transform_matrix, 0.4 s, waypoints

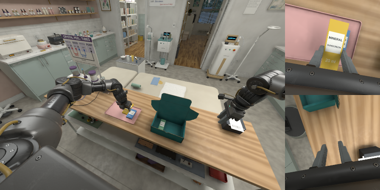R 643 -247 235, 0 18 -98, 100 0 0, 30. L 601 380 86, 26 -1 -96, -3 -100 0, 44. Base. Camera 127 34 735, 70 30 -65, 40 -92 0
right matrix: -0.002 1.000 -0.004 0.643 0.985 0.002 0.175 -0.247 0.175 -0.004 -0.985 0.235; gripper: 0.030
left matrix: 0.965 -0.026 0.263 0.601 -0.025 -1.000 -0.008 0.380 0.263 0.001 -0.965 0.086; gripper: 0.044
base: 0.000 0.000 0.000

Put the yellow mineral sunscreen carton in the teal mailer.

right matrix: -0.002 1.000 -0.004 0.643 0.984 0.002 0.176 -0.247 0.176 -0.004 -0.984 0.235
left matrix: 0.961 -0.092 0.261 0.593 -0.089 -0.996 -0.024 0.232 0.262 0.000 -0.965 0.118; gripper: 0.041
